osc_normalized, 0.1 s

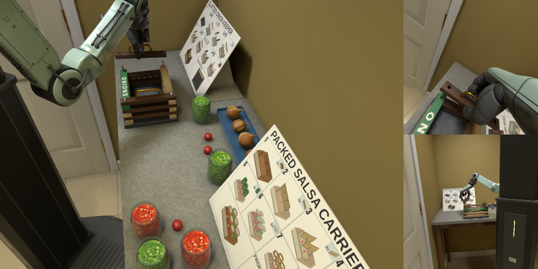R 46 542 181, 1 -1 -100, -52 85 -1, 20, tips 19 36 148, 30 76 150, 7 75 150, -13 52 68. Base. Camera 674 -303 711, -28 68 -68, 91 40 2

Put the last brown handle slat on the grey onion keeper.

[-0.012, 0.016, -0.023, -0.013, 0.005, 0.022, 0.91, 0.000, 0.000, 0.000, 0.000, 0.000, 0.000, 0.000, 0.000, 0.000, 0.000, 0.000, 0.000, 0.000, 0.000, 0.000]
